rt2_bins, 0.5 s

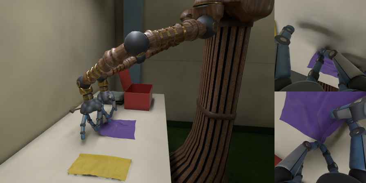R 664 163 42, -18 3 -98, 96 -21 -18, 0, tips 0 -9 180, 116 0 177, 0 10 179, -115 0 177. L 684 371 45, -27 11 -96, 88 -37 -29, 0, tips 0 12 183, 116 0 177, -8 2 178, -115 0 177. Base. Camera 373 1265 534, 8 -96 -27, -100 -9 2

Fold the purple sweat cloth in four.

0 135 128 121 128 130 128 255 128 128 128 128 128 128 128 128 128 128 128 128 137 128 120 128 131 128 255 128 128 128 128 128 128 128 128 128 128 128 128 128 128 128
